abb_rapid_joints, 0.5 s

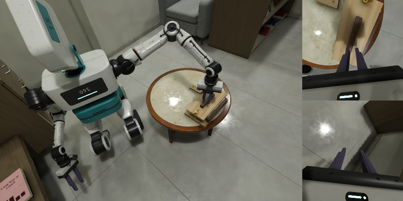R joints -35 6 12 119 18 -51 110, 333 -323 322, 57 0 -82, 71 -49 50, 50. L joints 8 109 -34 88 111 -66 -57, 318 618 554, -1 -1 -100, 69 73 -1, 20. Torso joints 14. Base. Camera 785 149 1364, -62 16 -77, 41 90 -14
T_ROB_R: MoveAbsJ [-34.8,6.4,12.2,119.3,17.6,-51.3,110.0], vmax, fine, tool0;
T_ROB_R: g_MoveTo 49.6;
T_ROB_L: MoveAbsJ [7.8,108.6,-34.3,88.3,111.4,-66.5,-56.5], vmax, fine, tool0;
T_ROB_L: g_MoveTo 20.4;
Set_torso [14.2];
Set_base [0.0,0.0,0.0];

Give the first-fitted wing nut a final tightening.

T_ROB_L: MoveAbsJ [2.7,109.3,-34.1,80.5,117.1,-65.2,-15.9], vmax, fine, tool0;
Set_base [0.0,0.1,0.0];
